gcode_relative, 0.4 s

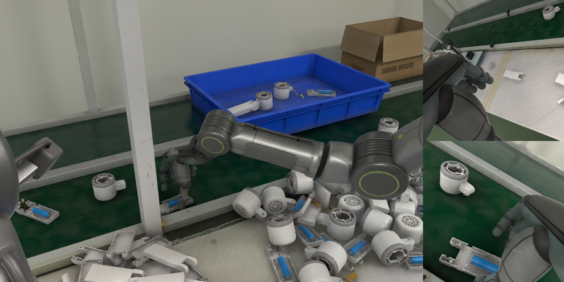R 798 -348 22, 14 16 -98, 78 -62 1, 48, tips 18 10 148, 18 101 149, 7 52 89, -11 48 78, -26 46 71. L 729 266 303, 0 0 -100, -100 0 0, 114, tips 18 13 147, 25 -124 148, 5 -125 149, -15 -125 145, -33 -123 122. Camera 424 384 630, 30 -82 -49, -94 -33 -2

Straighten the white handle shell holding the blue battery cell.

T1 G91 G1 X14.2 Y-13.7 Z4.4 A0.1 B0.2 C0.0 S48.1
